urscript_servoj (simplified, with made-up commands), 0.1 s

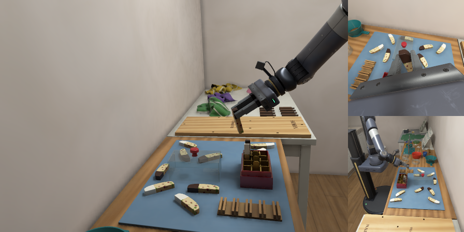R joints 51 31 101 78 54 41, 491 -249 222, 81 25 -53, 43 -87 26, 26. Torso joints 505. Base. Camera 360 604 463, 37 -89 -27, -93 -36 -8
servoj([0.8839, 0.5454, 1.7586, 1.3558, 0.9339, 0.7131])
rq_move(195)
set_torso([0.505])
set_base([0.000, 0.000, 0.0000])

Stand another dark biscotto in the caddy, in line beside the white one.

servoj([0.9144, 0.5212, 1.9753, 1.6853, 0.9948, 0.5670])
rq_move(199)
